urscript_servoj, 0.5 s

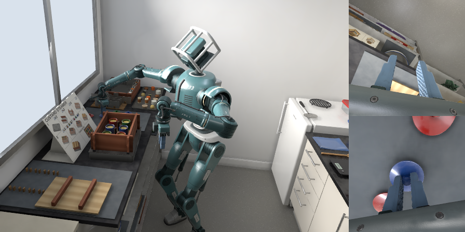R joints 68 78 -91 66 -85 68 -15, 397 -607 838, 0 0 -100, 6 -100 0, 13. L joints 95 59 -78 101 96 -106 21, 449 302 1087, 0 0 -100, 37 93 0, 34. Torso joints 416. Base. Camera 1109 1329 1838, -52 -73 -44, -83 55 6
servoj([1.1896, 1.3563, -1.5880, 1.1582, -1.4877, 1.1810, -0.2698]) # right
rq_move(224) # right
servoj([1.6613, 1.0309, -1.3577, 1.7643, 1.6779, -1.8478, 0.3740]) # left
rq_move(175) # left
set_torso([0.416])
set_base([0.000, 0.000, 0.0000])

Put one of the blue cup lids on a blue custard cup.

servoj([1.3535, 1.4387, -1.4684, 1.3720, -1.5798, 1.4531, -0.1228]) # right
rq_move(255) # right
set_base([0.000, 0.000, -0.0001])
